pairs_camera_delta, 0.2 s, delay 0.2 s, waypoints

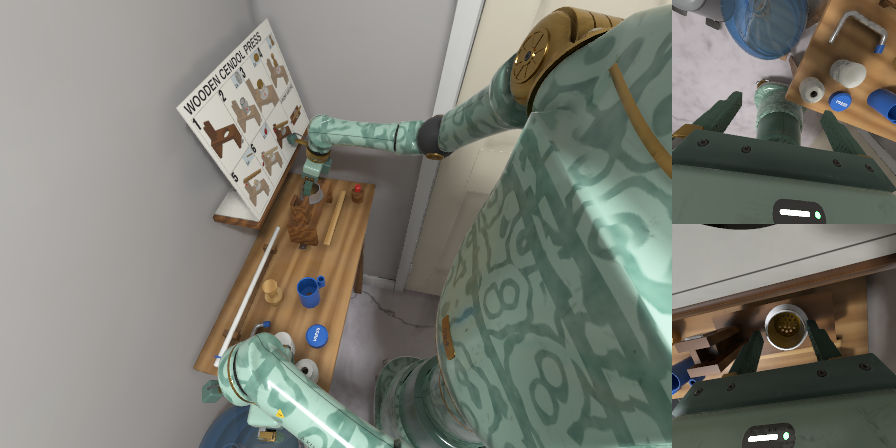R -81 -125 964, -23 56 80, 23 -77 60, 61. L -98 321 571, 5 62 78, 7 -78 62, 110. Base. Camera 1620, -5 -62 -78

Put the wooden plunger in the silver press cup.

R: position x=+32 y=+22 z=-49 | L: position x=+0 y=+0 z=-1 rotation rx=+0.0 ry=-0.1 rz=+0.0 | base forward=-1 left=+0 turn_left=+0.0
